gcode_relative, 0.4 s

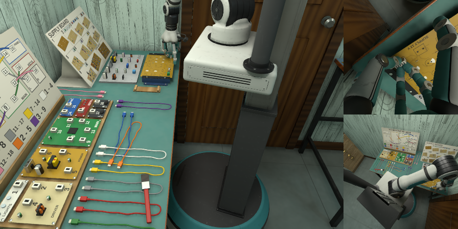R 395 -347 826, 1 0 -100, 96 26 1, 5, tips 0 -11 146, 89 -29 145, 6 8 146, -6 8 146, -89 -29 145. Base. Camera -31 914 1461, 24 -74 -62, -95 -32 1

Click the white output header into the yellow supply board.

G91 G1 X-0.7 Y0.1 Z-7.6 A0.0 B0.0 C0.0 S4.1
M100 (middle) -0.9 -0.6 -0.2
M100 (ring) 1.9 1.5 0.6
